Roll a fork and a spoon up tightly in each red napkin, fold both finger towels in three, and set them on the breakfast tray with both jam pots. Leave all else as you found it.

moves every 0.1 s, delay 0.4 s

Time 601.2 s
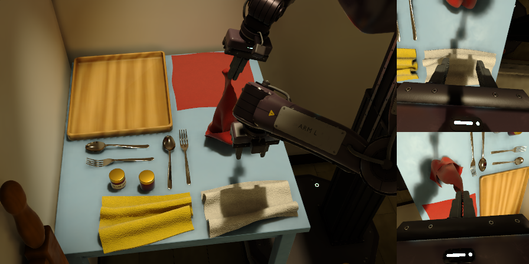C549 R522697469469595496405469492002e587665546 L534725426498599517599500512051e580644356

hold
hold
R501499502 L501500502
hold
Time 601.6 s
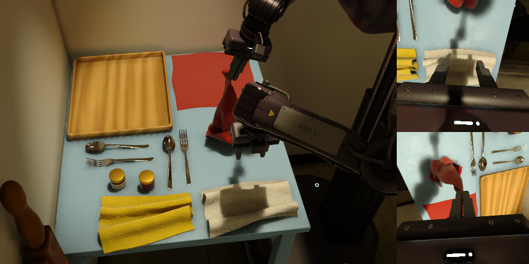C549 R522697469469595496405469492002e587665546 L534725426498599517599500512051e580644356

L501499501
L501499500
hold
hold
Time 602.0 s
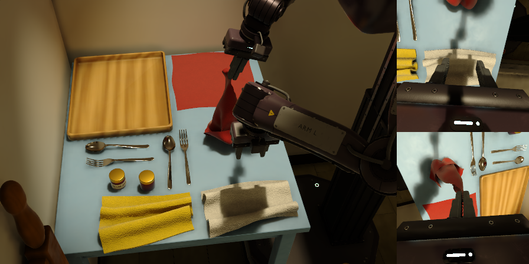C549 R522697469469595496405469492002e587665546 L534725426498599517599500511051e580644357

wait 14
R503507504500500499500 L500502506
R505516507500499497500 L500506512498500500500
R506524512501498495500 L499508518496500500500
R506528516501498495500 L498508523495500500500
R505530518501499495500 L497509526494500499500
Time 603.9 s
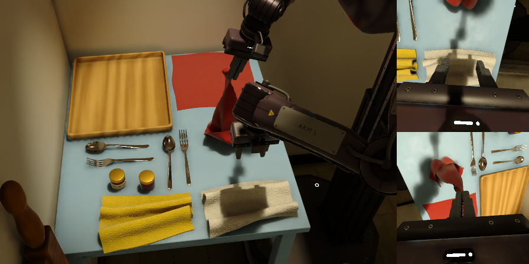C549 R522697469469595496405469492002e587665546 L534725426498599517599500512051e580644357

R503529520501499494500 L496509527494500499500
R500528522501499494500 L496508527494500500500
R500527523501500494500 L496507526495500500500
R500526525501500495500 L496507526496500500500
